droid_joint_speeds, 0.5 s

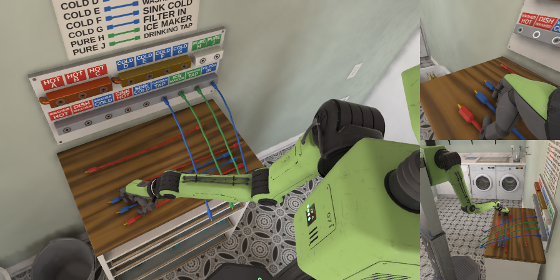R joints 5 7 73 -38 40, 527 -218 861, 16 26 -95, 85 -52 0, 27, tips 16 17 107, 16 76 108, 6 43 74, -10 40 66. Torso joints 920. Base. Camera 362 231 1904, -6 -60 -80, -99 -7 13

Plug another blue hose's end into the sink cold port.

[-0.01, 0.00, 0.07, -0.06, 0.00, 0.90, 0.001, 0.020, -0.001, 0.003, -0.022, 0.000, 0.000, 0.000, 0.000, 0.000, 0.000, 0.000, 0.000, 0.000, 0.000, 0.000]
